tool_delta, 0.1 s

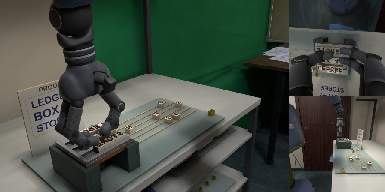R -118 302 530, 6 100 4, -71 7 -70, 16, tips 0 -21 160, 15 18 160, -15 18 160. Base. Camera 421, -2 37 93, 100 5 0

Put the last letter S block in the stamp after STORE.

R493470487499500500501t500501500i500501500m500501500 B500500500
